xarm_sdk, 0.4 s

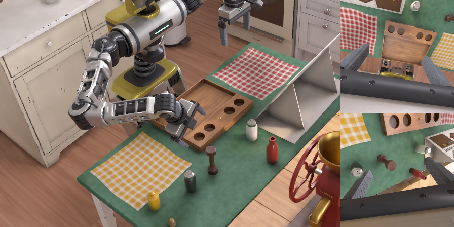R 466 -226 215, -3 51 -86, -9 86 51, 110. L 393 91 380, 0 0 -100, 0 -100 0, 110. Base. Camera 1312 -1004 1320, -58 47 -67, 71 70 -12
right.set_servo_cartesian([466.4, -226.4, 214.9, 149.5, 1.0, -174.6])
right.set_gripper_position(850)
left.set_servo_cartesian([393.4, 90.5, 380.1, -180.0, -0.1, 0.0])
left.set_gripper_position(850)
base.move(0.0, 0.0, 0.0)

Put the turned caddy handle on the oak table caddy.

right.set_servo_cartesian([486.2, -197.5, 210.0, 163.4, 0.3, -167.9])
left.set_servo_cartesian([393.4, 90.6, 380.2, -180.0, 0.0, 0.0])
base.move(-0.2, -0.1, 0.0)
